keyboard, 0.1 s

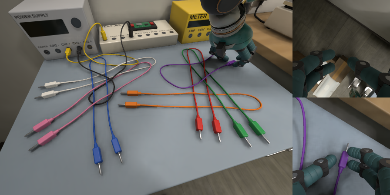R 268 217 322, 60 75 27, 66 -28 -69, 16, tips 0 -16 145, 12 18 146, -12 17 147. L -496 -2 149, -33 94 5, 66 20 72, 18, tips 0 18 146, 12 -18 147, -12 -17 147. Base. Head -15 52. Camera 237, 0 79 61, 100 0 0

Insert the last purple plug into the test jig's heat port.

R> w1 z3 L> x1
